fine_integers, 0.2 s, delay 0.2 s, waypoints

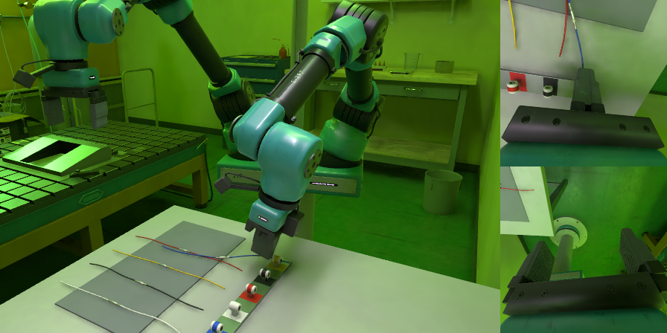R 669 -346 1078, 0 0 -100, 0 -100 0, 94. L 742 65 884, -5 -25 -97, -97 23 -1, 0. Camera 1347 206 1257, -91 -25 -33, -26 97 0
66854,-34589,107798,31415,2,1,9400,74209,6494,88422,18189,-23047,2554,0

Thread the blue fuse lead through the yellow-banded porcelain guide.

66851,-34589,107803,31412,7,2,9400,74182,6408,88430,18322,-22938,2570,3200
